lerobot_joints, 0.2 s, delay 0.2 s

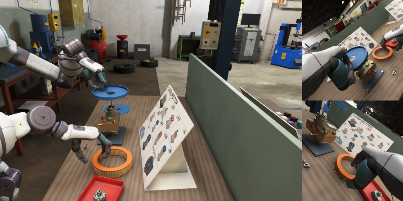R joints 66 65 -60 119 37 -47 44, 687 -247 69, 21 7 -98, 92 32 22, 53, tips 21 21 153, 30 95 155, 6 95 154. L joints 61 36 -34 129 39 -86 33, 649 74 227, 19 -12 -98, -89 39 -22, 0, tips 24 -47 133, 28 -65 136, 9 -56 79. Torso joints 496. Base. Camera 867 -919 578, 5 93 -38, 100 -4 3
{"right_j1.pos": 65.6, "right_j2.pos": 65.0, "right_j3.pos": -60.4, "right_j4.pos": 118.7, "right_j5.pos": 36.8, "right_j6.pos": -46.7, "right_j7.pos": 43.8, "right_grip.pos": 44, "right_thumb_x.pos": 21.4, "right_thumb_y.pos": 21.3, "right_thumb_z.pos": 153.2, "right_index_x.pos": 29.6, "right_index_y.pos": 94.5, "right_index_z.pos": 154.8, "right_middle_x.pos": 5.7, "right_middle_y.pos": 94.7, "right_middle_z.pos": 154.4, "left_j1.pos": 61.5, "left_j2.pos": 36.4, "left_j3.pos": -34.1, "left_j4.pos": 129.0, "left_j5.pos": 38.7, "left_j6.pos": -85.9, "left_j7.pos": 33.3, "left_grip.pos": 0, "left_thumb_x.pos": 23.6, "left_thumb_y.pos": -47.2, "left_thumb_z.pos": 132.8, "left_index_x.pos": 28.0, "left_index_y.pos": -64.9, "left_index_z.pos": 135.6, "left_middle_x.pos": 8.8, "left_middle_y.pos": -56.1, "left_middle_z.pos": 78.7, "t1.pos": 495.6, "forward.pos": 0.0, "left.pos": 0.0, "turn_left.pos": 0.0}

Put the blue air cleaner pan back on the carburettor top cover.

{"right_j1.pos": 65.6, "right_j2.pos": 65.0, "right_j3.pos": -60.4, "right_j4.pos": 118.7, "right_j5.pos": 36.8, "right_j6.pos": -46.7, "right_j7.pos": 43.8, "right_grip.pos": 45, "right_thumb_x.pos": 21.5, "right_thumb_y.pos": 20.9, "right_thumb_z.pos": 153.2, "right_index_x.pos": 29.5, "right_index_y.pos": 94.7, "right_index_z.pos": 154.8, "right_middle_x.pos": 5.7, "right_middle_y.pos": 94.6, "right_middle_z.pos": 154.4, "left_j1.pos": 58.8, "left_j2.pos": 36.6, "left_j3.pos": -33.9, "left_j4.pos": 128.7, "left_j5.pos": 37.5, "left_j6.pos": -83.4, "left_j7.pos": 33.8, "left_grip.pos": 0, "left_thumb_x.pos": 28.4, "left_thumb_y.pos": -67.2, "left_thumb_z.pos": 120.7, "left_index_x.pos": 31.7, "left_index_y.pos": -46.4, "left_index_z.pos": 121.9, "left_middle_x.pos": 8.8, "left_middle_y.pos": -56.2, "left_middle_z.pos": 78.7, "t1.pos": 495.6, "forward.pos": 0.1, "left.pos": 0.0, "turn_left.pos": 0.0}
